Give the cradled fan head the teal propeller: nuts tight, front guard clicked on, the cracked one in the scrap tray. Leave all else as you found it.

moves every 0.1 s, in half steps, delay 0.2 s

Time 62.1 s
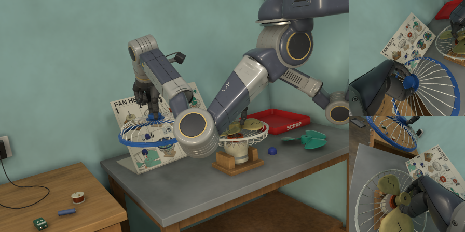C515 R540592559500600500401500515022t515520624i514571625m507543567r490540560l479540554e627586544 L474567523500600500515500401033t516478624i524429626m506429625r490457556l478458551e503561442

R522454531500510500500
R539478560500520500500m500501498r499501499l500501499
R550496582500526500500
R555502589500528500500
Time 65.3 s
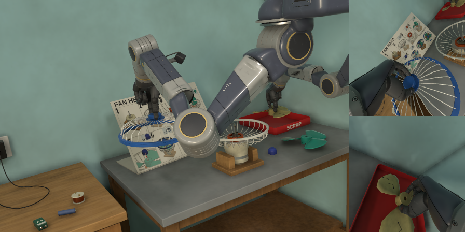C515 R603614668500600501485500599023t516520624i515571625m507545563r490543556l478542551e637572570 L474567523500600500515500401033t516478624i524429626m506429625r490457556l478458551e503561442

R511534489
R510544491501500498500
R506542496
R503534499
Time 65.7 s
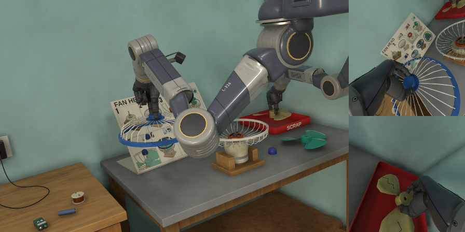C515 R604619667501600501485499599023t516520624i515571625m507545563r490543556l478542551e638574568 L474567523500600500515500401033t516478624i524429626m506429625r490457556l478458551e503561442

R501522498
R501510498
R503502499
hold
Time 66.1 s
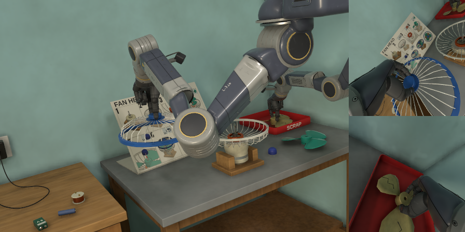C515 R604626667502600501485499599023t516520624i515571625m507545563r490543556l478542551e638574568 L474567523500600500515500401033t516478624i524429626m506429625r490457556l478458551e503561442

hold
Rt500509499i501491498
Rt500503500i500497500
Rt500499500i500501500
Rt500498500i500502500
Rt500497500i500503500
Rt500496500i500504500
Rt500491500i500510500m500499505r500498503l500498504
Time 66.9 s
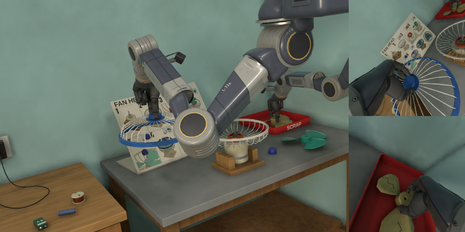C515 R604626667502600501485499599027t516518624i515574626m507545563r490543556l478542551e638574568 L474567523500600500515500401033t516478624i524429626m506429625r490457556l478458551e503561442

Rt499490500m500498507r500499503l500499503
Rm500498507r500498506l501498505
Rt500499500m499500506r500499504l500500503
Rt500502500m499500504l500500503
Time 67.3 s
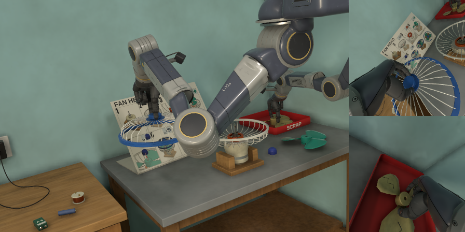C515 R604626667502600501485499599040t515508625i515583626m507543569r490542560l478540555e638574568 L474567523500600500515500401033t516478624i524429626m506429625r490457556l478458551e503561442

Rt500503500m500500503r500500502l500500502
R501496498r500500502
R503478499r500500502l501500501
R503458497r500500502l501500501
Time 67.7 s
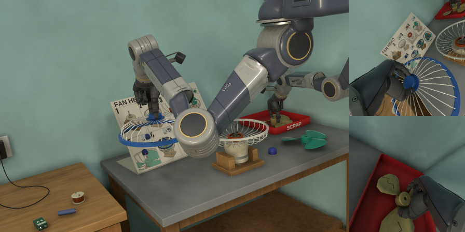C515 R604626667502600501485499599038t515510624i515583626m506543574r490541563l478540558e638574568 L474567523500600500515500401033t516478624i524429626m506429625r490457556l478458551e503561442

R506446487500498500500
R506448470500492500500l500499501
R512468442499480502500r500499501e526536465
R516488418499468502500e535550448
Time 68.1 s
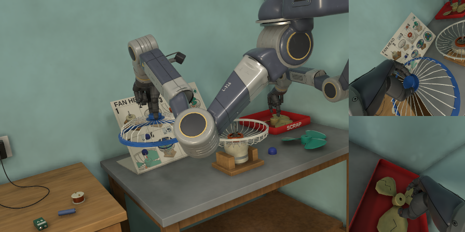C515 R605616664502600501483499598038t515510624i515583626m507543574r490541565l479540559e639576566 L474567523500600500515500401033t516478624i524429626m506429625r490457556l478458551e503561442

R520500407498462499500
R520504402498462499500
R518506401497462501500
R518508401497462501500
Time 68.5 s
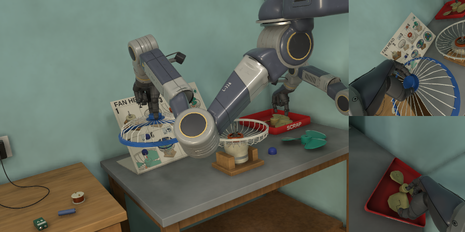C515 R608614647501600502461499592038t515510624i515583626m507543574r490540566l479539559e645585556 L474567523500600500514500401033t516478624i524429626m506429625r490457556l478458551e503561442

R518506401497464501500 L503498499
R518506401497464501500
R520506402497462501500
R520506402498462499500
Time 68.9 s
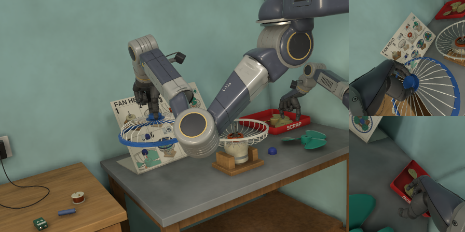C515 R612616623500600501435499576038t515510624i515583626m507543574r490540566l479539559e651594536 L474567523500600500515500401033t516478624i524429626m506429625r490457556l478458551e503561442

R518506403498464499500
R517506409497466501500
R515506430497472501500
R511504455497482501500
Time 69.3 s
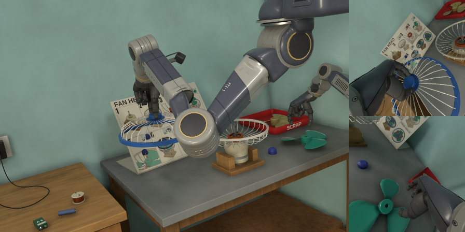C515 R615617602500600501417499555038t515510624i515583626m507543574r490540566l479539559e654596521 L474567523500600500515500401033t516478624i524429626m506429625r490457556l478458551e503561442

R506502476498492499500
hold
hold
hold
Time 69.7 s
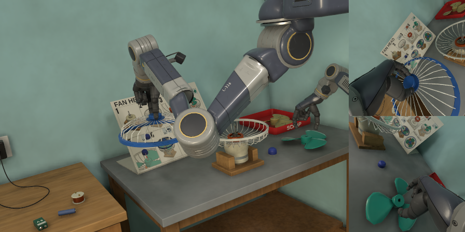C515 R616617596500600500413500548038t515510624i515583626m507543574r490540566l479539559e654596517 L474567523500600500515500401033t516478624i524429626m506429625r490457556l478458551e503561442

R504514495499498502500
R505526493499496502500
R505532493
R504532495
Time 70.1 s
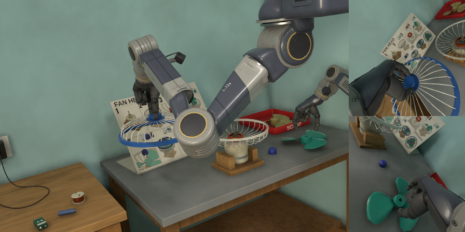C515 R617620595500600500412500547038t515510624i515583626m507543574r490540566l479539559e654596516 L474567523500600500515500401033t516478624i524429626m506429625r490457556l478458551e503561442

R503528497
R503522499
R502512501
hold
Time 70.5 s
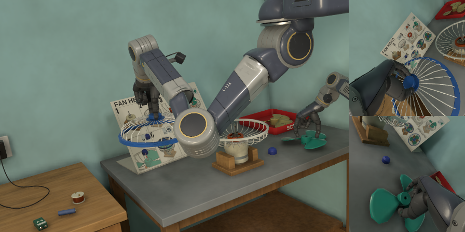C515 R617626595500600500412500547038t515510624i515583626m507543574r490540566l479539559e654596513 L474567523500600500515500401033t516478624i524429626m506429625r490457556l478458551e503561442

R503500499
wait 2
Rt500503500i500496500
Rt500504500i500495500
Rt500504500
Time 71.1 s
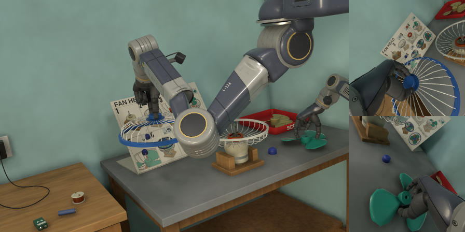C515 R617627595500600500412500547037t515511624i515583626m507543574r490540566l479539559e654596513 L474567523500600500515500401033t516478624i524429626m506429625r490457556l478458551e503561442

Rt500504500i500495500
Rt500504500i500495500
Rt500504500i500494500
Rt500504500i500494500
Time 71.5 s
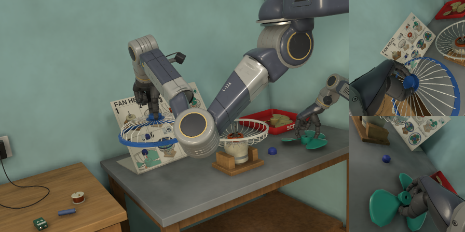C515 R617627595500600500412500547030t515515624i515578626m507543574r490540566l479539559e654596513 L474567523500600500515500401033t516478624i524429626m506429625r490457556l478458551e503561442

Rt500504500i500494500
Rt500504500i500494500
Rt500504499i501494499
Rt501514497i502485496m500500498r500501498l500501498
Rt502523494i504477493m500500497r500500497l501500497
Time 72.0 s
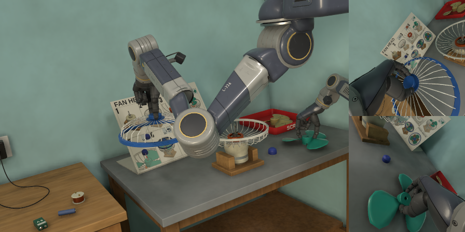C515 R617627595500600500412500547023t515519625i514572626m507543574r490540566l479539559e654596513 L474567523500600500515500401033t516478624i524429626m506429625r490457556l478458551e503561442

Rt503526493i504475492m500500497r500500497l501501497
R503496499t502527493i503475492m500500497r500500497l501501498
R502478501i503474492m500500497r500500497l500500498
R499454502m500500497r500500497l500500498
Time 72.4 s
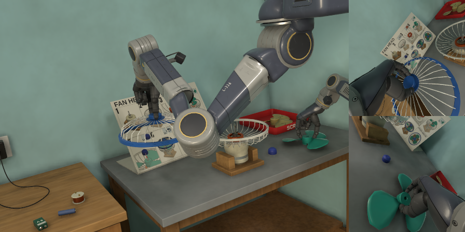C515 R617627595500600500412500547021t515521624i515570625m507543570r490540562l479540556e654596513 L474567523500600500515500401033t516478624i524429626m506429625r490457556l478458551e503561442

R496432500m500500497r500500497l500500498
R490418498500502500500
R476410490500510500500m500500497r500501497l500501498
R460408481500518500500
